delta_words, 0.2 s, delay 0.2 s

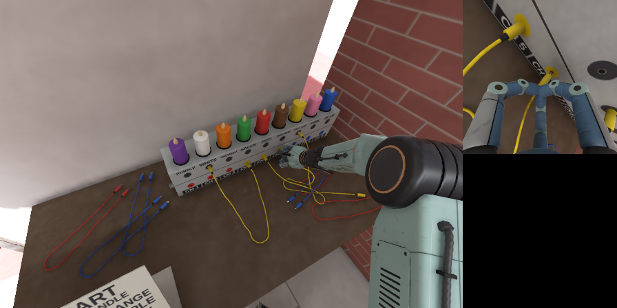R 240 663 527, -25 72 65, 67 -36 65, 0, tips 0 -9 134, 5 2 132, -7 6 134. Base. Head 30 51. Camera 714, 0 78 63, 100 0 0

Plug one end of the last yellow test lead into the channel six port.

R left 5 away 12 tipaway 0 open 8t500516487i482490483m521486479
